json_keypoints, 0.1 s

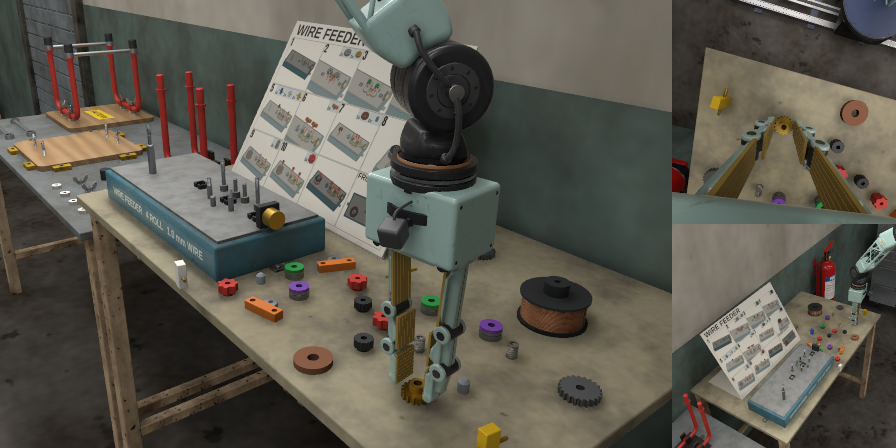R 783 -418 858, 0 0 -100, -12 99 0, 38. Base. Camera 311 -862 1308, 57 73 -38, 79 -61 1
{"arm": {"points": [783.1, -418.0, 978.2, 786.7, -446.8, 858.2, 779.6, -389.0, 858.3]}, "base": [0.0, 0.0, 0.000]}

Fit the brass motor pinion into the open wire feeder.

{"arm": {"points": [782.7, -417.8, 975.2, 786.6, -446.8, 855.3, 779.6, -389.0, 855.2]}}
